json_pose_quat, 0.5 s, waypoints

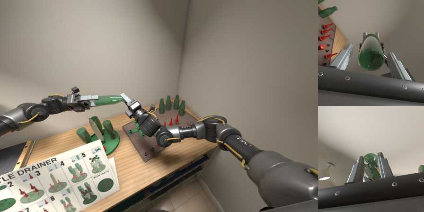R 613 96 379, 78 58 25, 31 -1 -95, 30. L 609 214 378, 0 -100 0, -55 0 84, 76. Base. Head -9 40. Camera 134 -13 712, 75 -12 -65, -15 -99 0
{"right": {"position": [0.613, 0.096, 0.379], "rotation": [0.669, -0.571, 0.222, -0.421], "gripper": 0.030}, "left": {"position": [0.609, 0.214, 0.378], "rotation": [0.678, 0.678, -0.200, 0.203], "gripper": 0.076}, "base": [0.000, 0.000, 0.000], "head": [-0.152, 0.702]}

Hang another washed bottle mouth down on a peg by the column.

{"right": {"position": [0.612, 0.097, 0.380], "rotation": [0.670, -0.570, 0.223, -0.421], "gripper": 0.000}, "left": {"position": [0.609, 0.215, 0.378], "gripper": 0.036}}
